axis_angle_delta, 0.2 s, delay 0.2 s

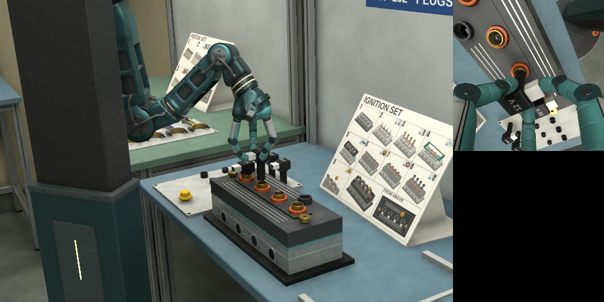R 147 -306 209, 0 0 -100, 13 99 0, 33, tips 0 -24 152, 21 12 152, -23 13 152. Base. Camera -1177 -884 715, 85 42 -33, 42 -90 -6

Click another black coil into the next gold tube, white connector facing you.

position: 0.1 -0.1 -0.8; rotation: -0.70 -0.72 0.02 0.4; gripper: 1.8; thumb: 0.0 1.0 -0.4; index: -1.1 -0.7 -0.5; middle: 1.2 -0.9 -0.5
base: 0.0 0.0 0.0
